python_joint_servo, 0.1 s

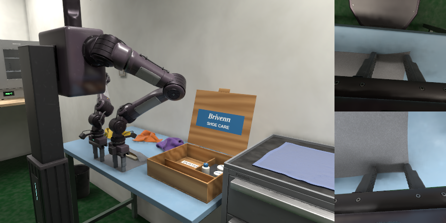R joints 59 32 -126 118 -51 -46 -12, 171 -121 15, 0 0 -100, 0 -100 0, 54. L joints 63 12 -130 113 -56 -41 7, 163 56 15, 0 0 -100, 0 100 0, 54. Torso joints 859. Base. Camera -444 -1035 523, 71 68 -21, 69 -72 0
right.servo_j([1.034, 0.557, -2.204, 2.060, -0.892, -0.810, -0.206])
right.gripper.move(0.054)
left.servo_j([1.097, 0.212, -2.262, 1.965, -0.978, -0.720, 0.129])
left.gripper.move(0.054)
torso.move(0.859)
base.move(0.000, 0.000, 0.000)

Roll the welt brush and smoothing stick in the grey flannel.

right.servo_j([1.031, 0.555, -2.206, 2.054, -0.884, -0.811, -0.211])
left.servo_j([1.095, 0.211, -2.263, 1.962, -0.976, -0.720, 0.127])
